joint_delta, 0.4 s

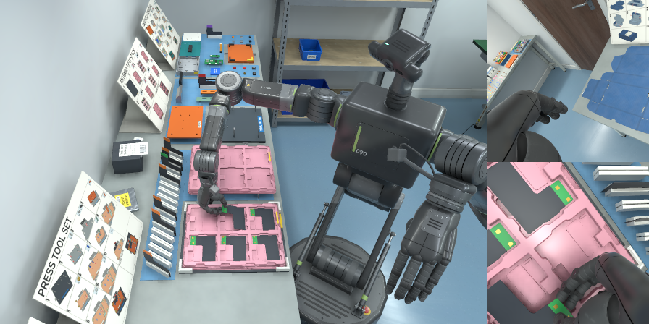R joints 98 77 -115 100 91 -71 63, 362 -403 48, -47 44 -76, 58 -49 -65, 10, tips 15 34 124, 23 59 125, 7 59 125, -10 41 59, -22 41 53. L joints 109 18 -52 56 56 -104 28, 607 166 487, 0 0 -100, -100 0 0, 96, tips 15 12 123, 21 -106 124, 4 -106 125, -13 -107 122, -28 -104 102. Torso joints 291. Base. Camera 1109 106 1095, -64 -37 -67, -53 85 4

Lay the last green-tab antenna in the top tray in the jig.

R535540531529428488447501t500500500i500501500m500501500r500499506l501499505 L500500500500500500500500 B500500500
